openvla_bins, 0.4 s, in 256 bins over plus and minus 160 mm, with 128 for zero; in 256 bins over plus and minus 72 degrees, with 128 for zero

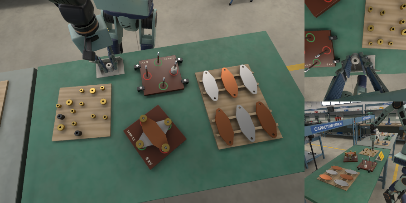R -167 -138 532, 2 32 95, -92 37 -10, 26. Base. Camera 602, -3 -33 -94

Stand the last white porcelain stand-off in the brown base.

201 113 131 128 128 128 0 128 128 128
